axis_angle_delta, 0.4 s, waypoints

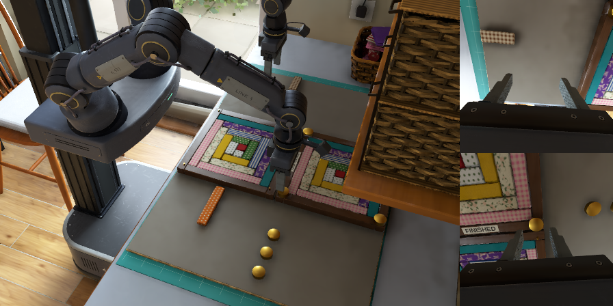R 607 -154 829, 0 0 -100, 0 -100 0, 44. L 447 241 867, 0 0 -100, 0 -100 0, 79. Camera 785 -949 1716, -27 66 -70, 93 37 -1

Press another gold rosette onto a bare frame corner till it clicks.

right position: 1.7 -12.4 0.0; rotation: -0.99 0.13 -0.05 0.2
left position: 0.0 0.0 0.0; rotation: 0.34 -0.93 0.15 0.1
